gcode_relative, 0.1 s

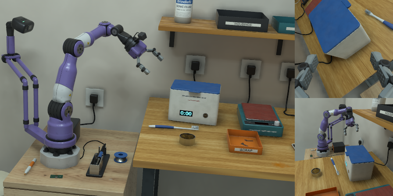R 369 -98 948, 44 -66 -60, -88 -18 -44, 82. Camera -882 -1483 1432, 63 71 -31, 76 -64 6

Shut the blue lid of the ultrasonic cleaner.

M2
